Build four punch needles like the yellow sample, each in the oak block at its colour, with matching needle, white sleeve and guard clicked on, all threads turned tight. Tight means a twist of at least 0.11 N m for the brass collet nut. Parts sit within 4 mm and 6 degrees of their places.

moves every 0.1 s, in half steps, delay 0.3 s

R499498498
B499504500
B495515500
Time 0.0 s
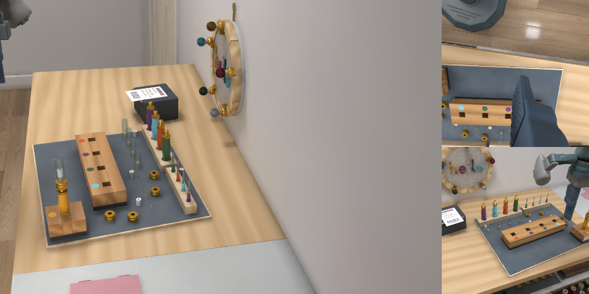C530 R376634545500600500490500600090e354512473

B490530500
B486542500
B484550500
B483554501
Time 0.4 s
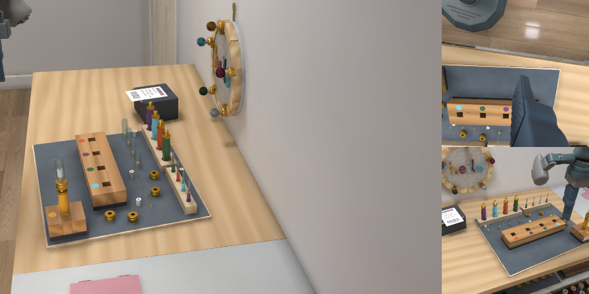C530 R375634548499600500491500600090e353512475

B483553501
B485547500
B488537500
B492524500
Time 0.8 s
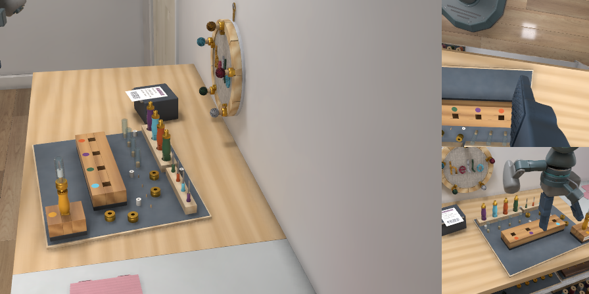C530 R364635573500600499490501600090e342512500

hold
hold
hold
hold
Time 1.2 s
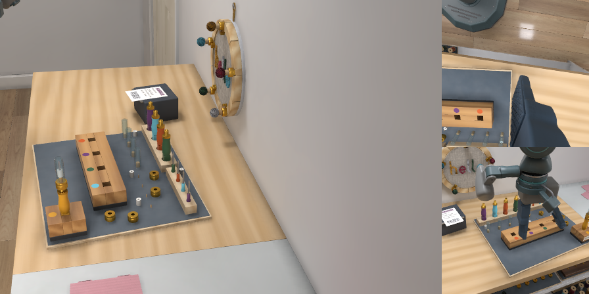C530 R359635583500600499490501600090e337512510

hold
hold
hold
R499498498500500500460
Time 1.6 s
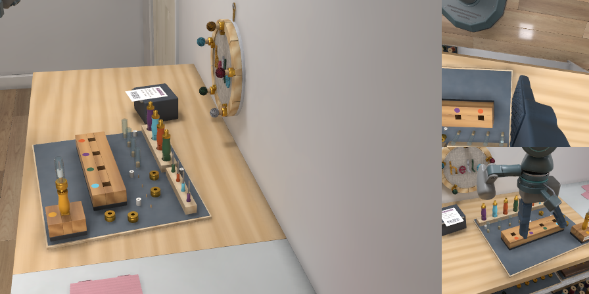C530 R360634583499600499490501600090e337512510

R507500498500500500460
R520504497500500500460
R540508497500502500462
R557514498
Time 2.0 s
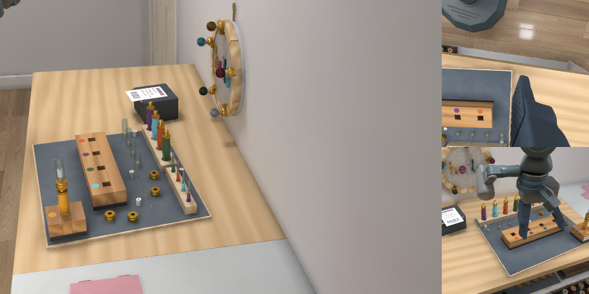C530 R360635583499600499490501600072e337512511

R578520498501506498500
R592524498501510498500
R601526498501512498500
R601526498501514498500
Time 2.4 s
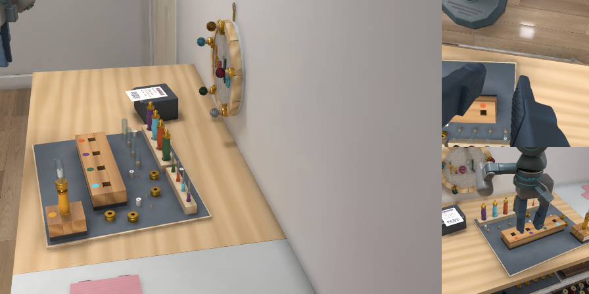C530 R372638583499600499493501600034e343514515

R601526498501518498500
R601526498501520498500
R601526498501520498500
R599526498501520498500
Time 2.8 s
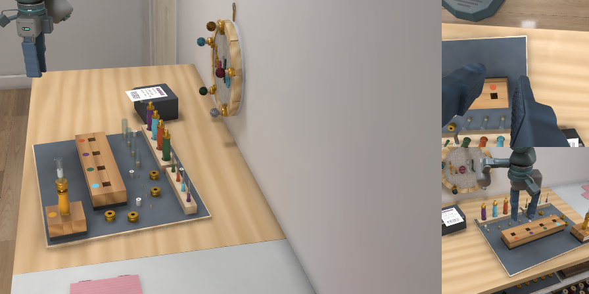C530 R395644583499600499504501600034e354520521

R599526498501522498500
R601526498501522496500
R601528498501522496500
R601528498501520498500
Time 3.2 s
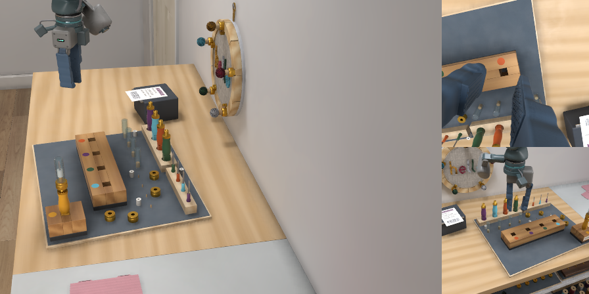C530 R416651582498600499519501598034e368528526

R601528498501520498500
R601528498501518498500
R596528499501514498500
R592528500501512498500
